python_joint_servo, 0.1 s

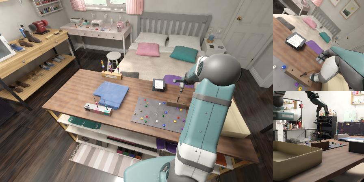R joints 27 33 103 8 -1, 582 -261 1042, 0 0 -100, 89 -45 0, 48, tips 15 15 124, 24 78 125, 7 78 126. Torso joints 722. Base. Head -8 47. Camera -7 161 1677, 69 -10 -72, -14 -99 0
arm.servo_j([0.475, 0.574, 1.804, 0.132, -0.015])
arm.gripper.move(0.048)
arm.move_thumb(0.015, 0.015, 0.124)
arm.move_index(0.024, 0.078, 0.125)
arm.move_middle(0.007, 0.078, 0.126)
torso.move(0.722)
base.move(0.000, 0.000, 0.000)
head.move(-0.141, 0.813)

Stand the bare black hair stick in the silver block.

arm.servo_j([0.496, 0.586, 1.786, 0.134, -0.022])
arm.move_index(0.024, 0.079, 0.125)
arm.move_middle(0.007, 0.079, 0.126)
